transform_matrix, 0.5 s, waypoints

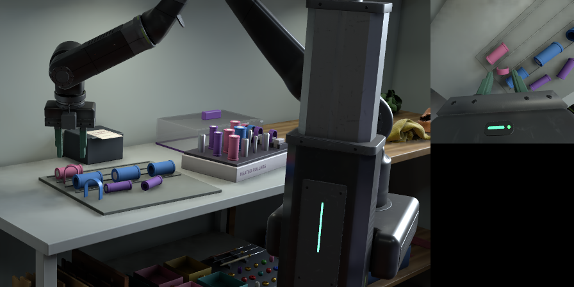R -40 647 86, 19 10 -98, 47 -88 0, 41. Base. Camera -1404 -274 514, 90 37 -23, 39 -92 6
matrix: 0.864 0.468 0.186 -0.040 0.458 -0.884 0.096 0.647 0.210 0.003 -0.978 0.086; gripper: 0.041
base: 0.000 0.000 0.000

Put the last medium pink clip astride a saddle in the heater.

matrix: 0.863 0.470 0.184 -0.038 0.460 -0.883 0.100 0.647 0.209 -0.002 -0.978 0.038
